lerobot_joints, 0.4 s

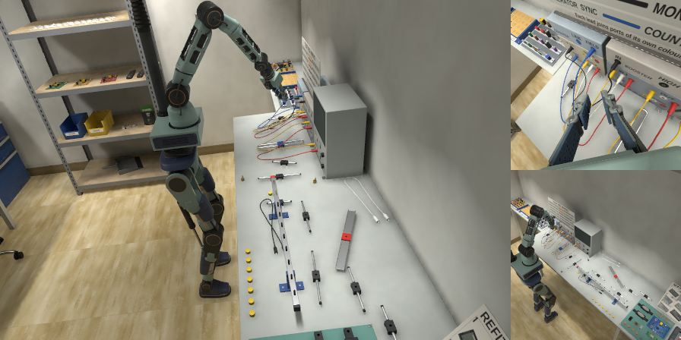R joints -2 28 24 118 33 8 -60, 522 275 227, 36 41 -84, 75 -66 0, 26. Torso joints 443. Base. Camera 342 -1589 994, -1 84 -55, 99 -6 -10
{"j1.pos": -2.2, "j2.pos": 28.2, "j3.pos": 23.6, "j4.pos": 117.8, "j5.pos": 32.8, "j6.pos": 7.7, "j7.pos": -59.5, "grip.pos": 19, "t1.pos": 442.9, "forward.pos": 0.0, "left.pos": 0.0, "turn_left.pos": 0.0}

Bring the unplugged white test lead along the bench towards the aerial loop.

{"j1.pos": 23.9, "j2.pos": 35.2, "j3.pos": 37.3, "j4.pos": 118.5, "j5.pos": 35.5, "j6.pos": 18.6, "j7.pos": -93.9, "grip.pos": 19, "t1.pos": 442.7, "forward.pos": 0.0, "left.pos": 0.0, "turn_left.pos": 0.0}
